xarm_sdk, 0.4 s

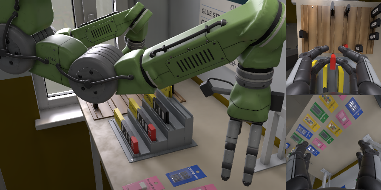R 337 -491 1051, 0 0 -100, 83 56 0, 126, tips 18 -74 147, 18 74 147, -18 74 147, -18 -74 147. L 435 80 966, 7 29 -96, 98 -22 0, 23, tips 19 19 146, 18 -20 146, -18 -13 145, -18 12 145. Base. Camera -81 -791 1429, 48 75 -46, 84 -55 -2
right.set_servo_cartesian([336.6, -490.9, 1051.4, -179.9, 0.0, 123.9])
right.set_gripper_position(850)
right.move_thumb(18.4, -73.8, 146.7)
right.move_index(18.4, 73.7, 146.7)
right.move_middle(-18.4, 73.7, 146.7)
right.move_ring(-18.4, -73.7, 146.7)
left.set_servo_cartesian([434.5, 80.1, 965.9, 179.8, -17.1, 77.3])
left.set_gripper_position(154)
left.move_thumb(18.6, 19.3, 146.3)
left.move_index(18.4, -19.6, 146.3)
left.move_middle(-18.4, -12.8, 144.9)
left.move_ring(-18.4, 11.8, 144.7)
base.move(0.0, 0.0, 0.0)

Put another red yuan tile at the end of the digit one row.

right.set_servo_cartesian([336.8, -491.1, 1051.3, -179.9, 0.0, 123.9])
right.move_middle(-18.4, 73.6, 146.7)
left.set_servo_cartesian([421.6, -12.4, 1000.0, 180.1, -16.8, 77.3])
left.set_gripper_position(156)
left.move_thumb(18.6, 18.7, 146.2)
left.move_index(18.4, -19.9, 146.4)
left.move_middle(-18.4, 2.4, 138.0)
left.move_ring(-18.4, -3.1, 137.8)
base.move(0.2, 0.0, 0.0)
